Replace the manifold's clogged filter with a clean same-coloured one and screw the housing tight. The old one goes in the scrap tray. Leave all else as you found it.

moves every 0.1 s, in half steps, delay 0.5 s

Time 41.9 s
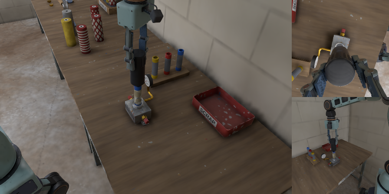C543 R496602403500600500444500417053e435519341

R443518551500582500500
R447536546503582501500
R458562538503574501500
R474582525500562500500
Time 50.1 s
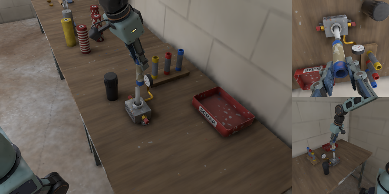C543 R499604403529593522440500580026e412513337

R605498508501508497500e582542521
R609498507501508497500
R609500507502508499500
R608504508502508499500
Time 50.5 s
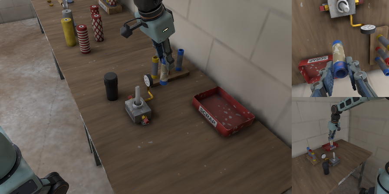C543 R523604404529594519445500584026e428517343

R602512507501508497500
R592532507501508497500
R579558506501508497500
R552584505501506497500
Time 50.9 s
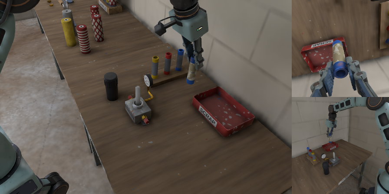C543 R546604406530594517450500587026e447527348

R527596503501504497500
R508596502
R503592501501502497500
R500574500
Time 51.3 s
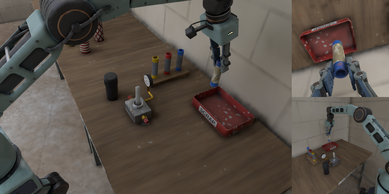C543 R568610407530594515456500590026e466545356

R498550501
R500532500
R500522500
R499512498
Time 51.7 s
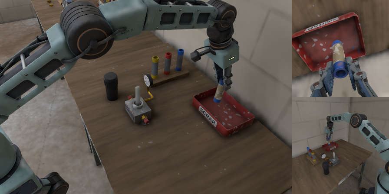C543 R573631408532594514458500591026e472555358

hold
hold
hold
R500502500500500500518
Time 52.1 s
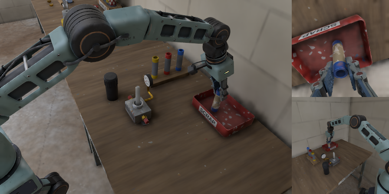C543 R573642408533593514458501591026e473557359

hold
hold
hold
hold
hold
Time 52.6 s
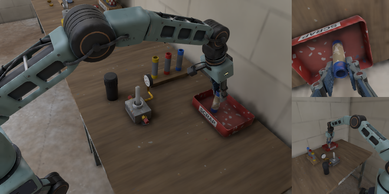C543 R573642408533593514458500591026e473557359

hold
hold
R491476497500500500510
R483450493
